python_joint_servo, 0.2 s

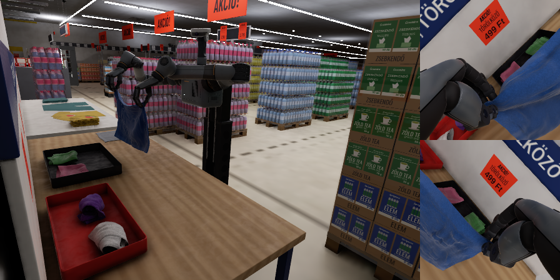R joints 46 67 -25 126 64 -82 41, 564 -172 376, 7 2 -100, 95 32 7, 0, tips 18 43 122, 24 57 124, 6 56 124, -13 52 121. L joints 60 94 -52 131 70 -58 51, 562 229 345, 8 -2 -100, -98 20 -8, 3, tips 16 -40 121, 25 -59 123, 6 -59 124, -13 -55 121. Torso joints 701. Base. Camera 1034 1366 537, -59 -75 -29, -79 61 4
right.servo_j([0.805, 1.162, -0.433, 2.208, 1.115, -1.434, 0.714])
right.gripper.move(0.000)
right.move_thumb(0.018, 0.043, 0.122)
right.move_index(0.024, 0.057, 0.124)
right.move_middle(0.006, 0.056, 0.124)
right.move_ring(-0.013, 0.052, 0.121)
left.servo_j([1.047, 1.635, -0.905, 2.280, 1.220, -1.009, 0.896])
left.gripper.move(0.003)
left.move_thumb(0.016, -0.040, 0.121)
left.move_index(0.025, -0.059, 0.123)
left.move_middle(0.006, -0.059, 0.124)
left.move_ring(-0.013, -0.055, 0.121)
torso.move(0.701)
base.move(0.000, 0.000, 0.000)

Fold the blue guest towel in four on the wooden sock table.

right.move_thumb(0.019, 0.052, 0.118)
right.move_index(0.023, 0.049, 0.121)
right.move_middle(0.006, 0.054, 0.123)
right.move_ring(-0.013, 0.053, 0.121)
left.gripper.move(0.000)
left.move_thumb(0.019, -0.049, 0.118)
left.move_index(0.024, -0.052, 0.121)
left.move_middle(0.006, -0.057, 0.123)
